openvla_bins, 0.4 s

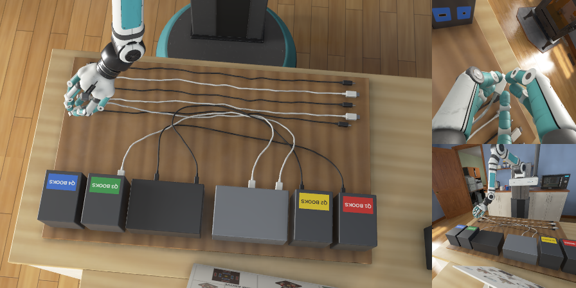R -374 -101 1396, -64 56 52, -29 -81 52, 23, tips 0 -18 146, 16 -5 146, 10 13 146, -12 19 149, -21 -9 149. Base. Camera 1412, 0 -31 -95

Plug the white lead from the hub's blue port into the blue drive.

129 120 104 127 108 75 12 128 128 128 128 128 128 128 128 128 129 125 126 131 130 126 128 128 128
